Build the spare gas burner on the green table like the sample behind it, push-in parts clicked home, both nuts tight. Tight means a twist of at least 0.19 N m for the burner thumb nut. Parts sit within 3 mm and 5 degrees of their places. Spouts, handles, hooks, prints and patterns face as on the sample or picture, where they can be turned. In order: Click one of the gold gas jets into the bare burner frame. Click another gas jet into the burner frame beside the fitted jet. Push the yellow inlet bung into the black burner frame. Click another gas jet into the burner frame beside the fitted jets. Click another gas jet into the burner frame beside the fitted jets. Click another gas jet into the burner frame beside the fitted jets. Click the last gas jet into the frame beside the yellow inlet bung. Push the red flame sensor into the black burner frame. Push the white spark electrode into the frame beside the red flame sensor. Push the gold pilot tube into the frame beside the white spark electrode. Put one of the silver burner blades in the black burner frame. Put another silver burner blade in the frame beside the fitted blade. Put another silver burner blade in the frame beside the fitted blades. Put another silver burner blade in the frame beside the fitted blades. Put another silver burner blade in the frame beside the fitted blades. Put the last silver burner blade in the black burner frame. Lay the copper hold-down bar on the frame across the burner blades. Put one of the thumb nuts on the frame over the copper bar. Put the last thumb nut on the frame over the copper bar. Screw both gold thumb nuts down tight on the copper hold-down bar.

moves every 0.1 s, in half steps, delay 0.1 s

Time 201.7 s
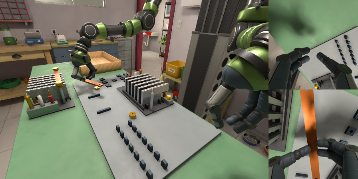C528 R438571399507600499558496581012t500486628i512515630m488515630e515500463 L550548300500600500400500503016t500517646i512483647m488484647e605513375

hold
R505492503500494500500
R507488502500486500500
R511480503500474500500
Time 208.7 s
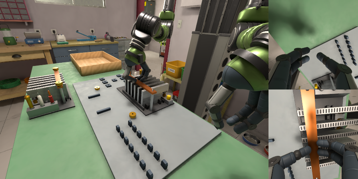C528 R505562379512599507584486553011t500487627i512516632m488516632e547511464 L550548300500600500400500503016t500517646i512483647m488484647e605513375

hold
hold
hold
hold
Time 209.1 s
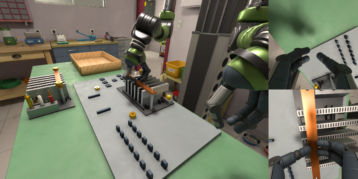C528 R504562379512599507584486553011t500487627i512516632m488516632e547511464 L550548300500600500400500503016t500517646i512483647m488484647e605513375

R500498502
hold
R499498502
hold
Rt500511494m500488492
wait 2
R501500504t500505497i500494496m500494496 L479506522500498500500t500508500i500493500m500492500
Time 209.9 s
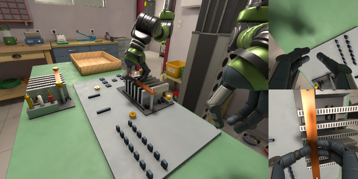C528 R504562379512599507584486553011t500487627i512516632m488516632e547511464 L550548300500600500400500502016t500517646i512483647m488484647e605513375

Rt500500499i500500501m500500501 L455514542500496500500t500510500i500490500m500490500
Rt500499500i500502500m500502500 L429528568500494500500
Rt500497500i500503500m500503500 L415538580498492500500
Rt500495500i500505500m500505500 L407548588500490500500
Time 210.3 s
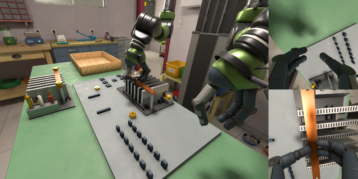C528 R504562379512599507584487553013t500487627i512516632m488516632e547511464 L542551307500600500400500500034t500526646i512475647m488475647e604514379

R500496506t500490501i500508500m500508500 L403550591500490500500
R487484520500504500500i500507499m500507499 L403552591500490500500
R469472541499508502500t500494502i500504499m500504499 L403552591499488502500
R447468567499516502500 L403552591499488502500
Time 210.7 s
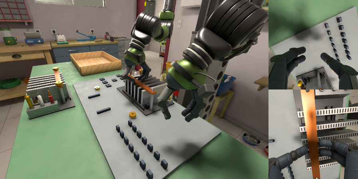C528 R504562380512599507584486552027t500478628i512523632m488523632e547511464 L528559320501600500400501495036t500527646i512474647m488474647e603515384

R432470590499522502500t500498501 L403552591500488502500
R421474601499528504500 L403552591500490500500
R418476606499530504500 L405552588500492500500
R416478606498532507500 L415550580498494500500
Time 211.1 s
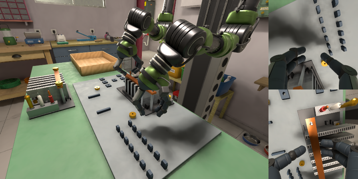C528 R494557392511599505590488542032t500475629i512524631m488524631e546513471 L512568335501600500401501488036t500527646i512474647m488474647e600514387

R415478604498534507500 L430544565499494502500
R418480606500536508500 L458528544
R417480604500538508500
R420480605500538508500 L496502507
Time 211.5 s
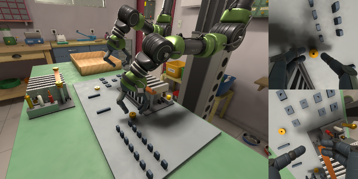C528 R479553410508600501597492524032t500475629i512524631m488524631e546515478 L499576346501600500401501485036t500527646i512474647m488474647e594513388

R417478604500538506500
R419478603501536506500
R417480604501534506500
R417480604502532508500
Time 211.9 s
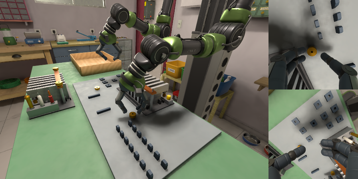C528 R465550428505600499600495502032t500475629i512524631m488524631e545515482 L499577347500600500401500484036t500527646i512474647m488474647e593513388

R419482601501530506500
R428488591501524506500
R441496577501518504500
R463500549
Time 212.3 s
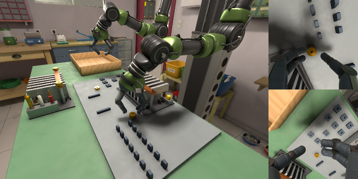C528 R451547445502600499599498485032t500475629i512524631m488524631e541515483 L498577347500600500401500484036t500527646i512474647m488474647e593513388

hold
hold
R502498501
hold
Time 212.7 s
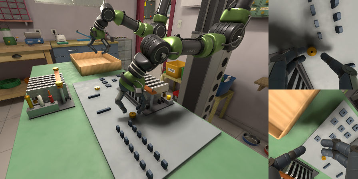C528 R446547451500600499598499480032t500475629i512524631m488524631e539514484 L498577347500600500401500484036t500527646i512474647m488474647e594513388

hold
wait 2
R504500499
hold
hold
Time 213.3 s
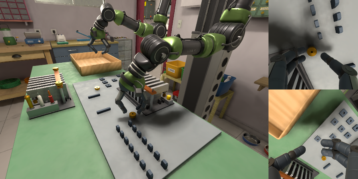C528 R447547451500600500598500481032t500475629i512524631m488524631e539514484 L498577347500600500401500484036t500527646i512474647m488474647e594513388

hold
L502508501
L502518501
L502524501
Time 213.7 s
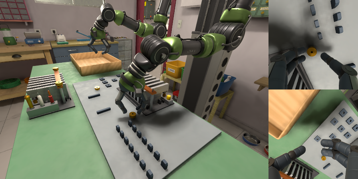C528 R447548451500600500598500481032t500475629i512524631m488524631e539514484 L499578347500600500401500484036t500527646i512474647m488474647e593513388

L502524500
L502520500
L502514500
hold
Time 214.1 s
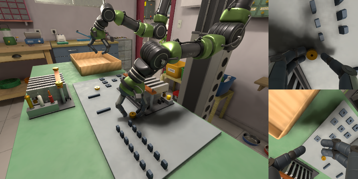C528 R447548451500600500598500481032t500475629i512524631m488524631e539514484 L499581347500600500401500484036t500527646i512474647m488474647e593513388

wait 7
Rt500498503i500502502m500502502
Rt500487511i500512510m500512510
Rt500469517i500530516m500530516
Rt500458514i500538514m500538514
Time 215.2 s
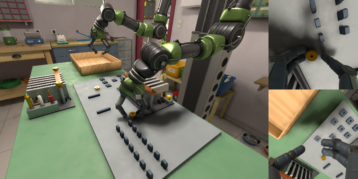C528 R447547451500600500598500481039t500471633i512528634m488528634e539514484 L499582347500600500401500484036t500527646i512474647m488474647e593513388

Rt500465506i500533506m500533506
hold
Rt500491498i500511498m500511498
Ri500506499m500506499
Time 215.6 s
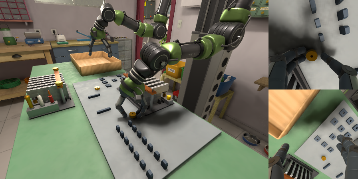C528 R447548451500600500598500481122t500429647i512568648m488568648e539514484 L499582347500600500401500484036t500527646i512474647m488474647e593513388

hold
Rt500508500i500491500m500491500 Lt500494500i500506500m500506500
Rt500512500i500488500m500488500
Rt500511500i500489500m500489500 Lt500494500i500506500m500506500
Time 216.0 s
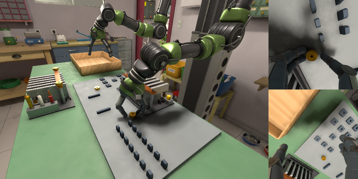C528 R447547451500600500598500481121t500430646i512568647m488568647e539514484 L499582347500600500401500484031t500524646i512476647m488477647e593513388

Rt500510499i500490499m500490499 Lt500494500i500506500m500506500
Rt500511500i500489500m500489500 Lt500494500i500506500m500506500
Rt500511500i500489500m500489500 Lt500494500i500506500m500506500
Rt500511500i500488500m500488500 Lt500498499i500502499m500503499
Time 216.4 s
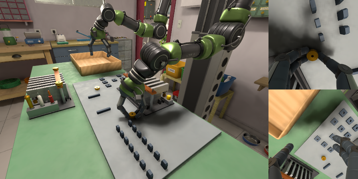C528 R447547451500600500598500481093t500444646i512554647m488554647e539514484 L499582347500600500401500484020t500519646i512482647m488482648e593513388

Rt500511500i500489500m500488500 Lt500494497i500504498m500505498
Rt500511500i500488500m500488500 Lt500491496i500506497m500507497
Rt500511500i500488500m500488500 Lt500490496i500507497m500508497
Rt500511500i500488500m500488500
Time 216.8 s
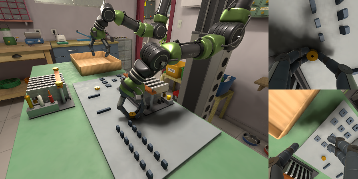C528 R447548451500600500598500481067t500457646i512541647m488540647e539514484 L499582347500600500401500484019t500518645i512482647m488482647e593513388

Rt500512500i500488500m500488500
Rt500511500i500495500m500495500
Rt500506500i500494500m500495500
Rt500502499i500498499
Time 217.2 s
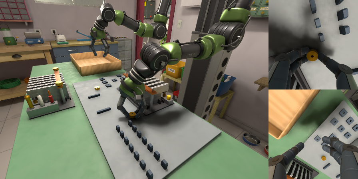C528 R447547451500600500598500481042t500470646i512530647m488529647e539514484 L499582347500600500401500484018t500518645i512482646m488482647e593513388

Rt500505498i500494499m500494499
Rt500503499i500499499m500499499 L502484501
Rt500505499i500497499m500497499 L504456501
Rt500499501i500500501m500501501 L512422505
Rm500501501 L523394511502498500500
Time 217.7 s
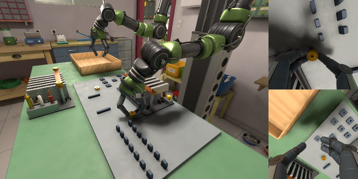C528 R447548451500600500598500481034t500475645i512526646m488525646e539514484 L499580347500600500401500484018t500518645i512482646m488482647e593513388

Ri500501501 L538382519501496498500
L552378524501494498500
L566386531501490498500
L577394536501488496500
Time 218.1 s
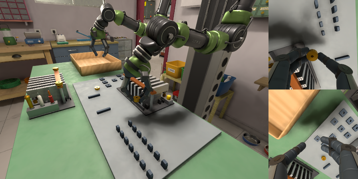C528 R447547451500600500598500481036t500473645i512526647m488526647e539514484 L504562349500600500402500483018t500518645i512482646m488482647e598515391

L575430536501490496500
L564482531501492496500
L542520520
hold
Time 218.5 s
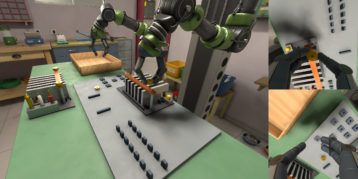C528 R447547451500600500598500481036t500473645i512526647m488526647e539514484 L516549355502600500403502477018t500518645i512482646m488482647e607516395

L507512504
hold
hold
hold
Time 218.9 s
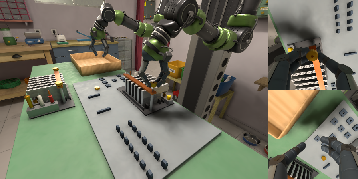C528 R447548451500600500598500481036t500473645i512526647m488526647e539514484 L518552356503600501403503476018t500518645i512482646m488482647e609517396

R505508478500494500500 L502504501502500500500
R506520451500486500500 L502510500
R506538420500474500500 L502514500
R508550403500466500500 L501512498
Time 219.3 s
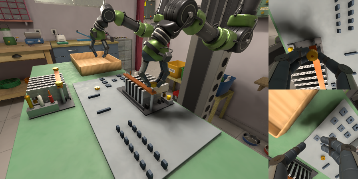C528 R447549448500600500599500483036t500473645i512526647m488526647e539514483 L518553356503600501403503476018t500518645i512482646m488482647e609517396

R509560397500460502500 L502512500
R509560397500458502500 L502510500500500502500
R509562399498456500500 L502512501
R510562401498456500500 L502512501500502502500
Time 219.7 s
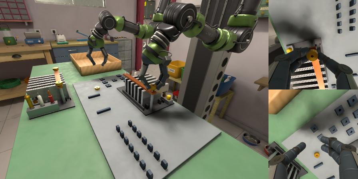C528 R448558431500600501600500505036t500473645i512526647m488526647e537513479 L518555356503600502403503476018t500518645i512482646m488482647e610517396

R509564399498456500500 L502510501500514500500
R509564399498458500500 L500504502500530500500
R509560407498466500500 L500500502500552500500
R507552424498474500500 L501500504500570500500
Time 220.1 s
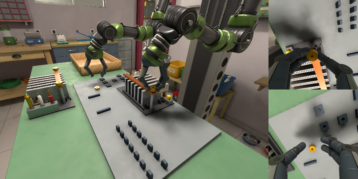C528 R449569414500600501595500530036t500473645i512526647m488526647e533511472 L518557356503600502402503482018t500518645i512482646m488482647e610517396

R505534453 L503500503500584500500
L503500503500588500500
R503502495 L503500503500590500500
L503500503500590502500
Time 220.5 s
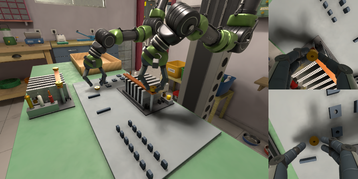C528 R449576403500600501591500541036t500473645i512526647m488526647e530508467 L518557356503600500404503526018t500518645i512482646m488483647e607516394

R502498501 L503500503500590502500
L503500503500590500500
L502500501500590500500
L502500501500584500500
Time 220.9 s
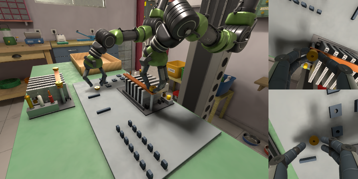C528 R449576403500600500591500541036t500473645i512526647m488526647e530508467 L518557356502600498430503571018t500518645i512482646m488483647e602515390

L502498501502560500500
hold
hold
L502500501500502500500t500492498m500509497
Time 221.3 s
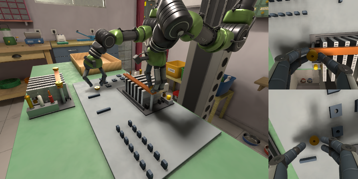C528 R449576403500600500591500541036t500473645i512526647m488526647e530508467 L518557357502600498462503592018t500518645i512482646m488483647e597514387

hold
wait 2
R500508502500498500500
R500518502
R500524502
